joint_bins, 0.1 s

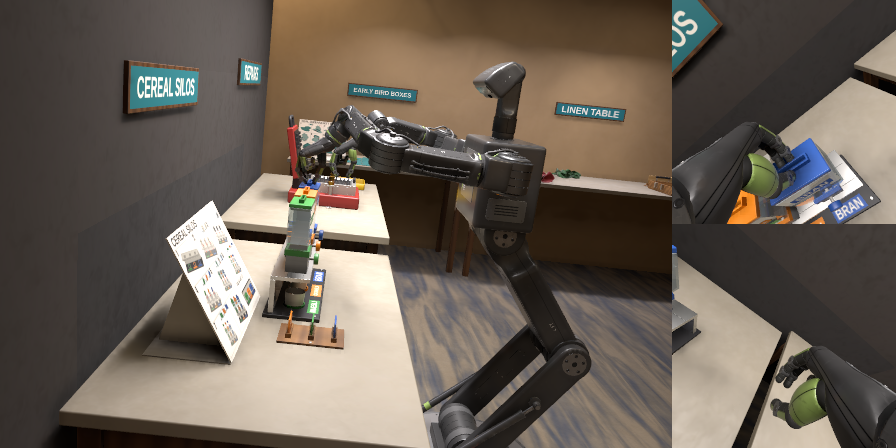R joints 101 82 -88 111 -105 70 -146, 466 -399 295, -1 0 -100, 100 -6 -1, 22, tips 15 28 124, 24 65 125, 6 66 125, -10 40 66, -22 39 60. L joints 94 6 -79 79 57 -87 68, 563 -64 316, 1 -1 -100, -100 5 -1, 8, tips 15 -35 124, 24 -57 126, 6 -57 125, -10 -43 55, -22 -42 50. Torso joints 425. Base. Camera 473 1771 605, 0 -97 -22, -99 -2 10

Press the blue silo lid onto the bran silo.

128 128 128 128 128 128 128 59 128 128 128 128 128 128 128 128 128 128 128 128 128 128 128 128 128 128 128 128 128 128 0 128 128 128 128 128 128 128 128 128 128 128 128 128 128 128 128 128 128 128
